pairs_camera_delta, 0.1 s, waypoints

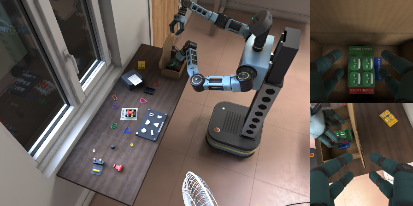R 152 -533 1960, -31 87 37, -82 -45 36, 26, tips 19 -21 131, 19 21 131, -19 21 131, -19 -22 131. L 139 -313 1971, -49 36 79, 36 -74 56, 64, tips 19 40 131, 19 -40 131, -19 -39 131, -19 39 131. Base. Camera 1439, -2 -61 -79

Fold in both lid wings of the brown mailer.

R: position x=+0 y=-1 z=+0 grip=-1 thumb thumb_x=+0 thumb_y=+0 thumb_z=+0 index index_x=+0 index_y=+0 index_z=+0 middle middle_x=+0 middle_y=+0 middle_z=+0 ring ring_x=+0 ring_y=+0 ring_z=+0 | L: position x=+3 y=-16 z=-27 rotation rx=-0.1 ry=+0.0 rz=+0.0 grip=-13 thumb thumb_x=+0 thumb_y=-9 thumb_z=+0 index index_x=+0 index_y=+9 index_z=+0 middle middle_x=+0 middle_y=+9 middle_z=+0 ring ring_x=+0 ring_y=-9 ring_z=+0 | base forward=+0 left=+0 turn_left=+0.0
